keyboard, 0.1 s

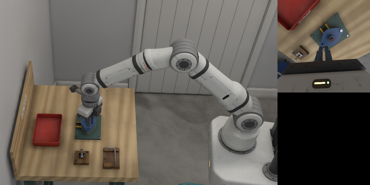R -82 1348 1170, 0 100 0, 51 -1 86, 8. Camera 1427, 6 70 71, 100 -9 0

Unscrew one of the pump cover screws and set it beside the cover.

> d6 w1 e10 x8
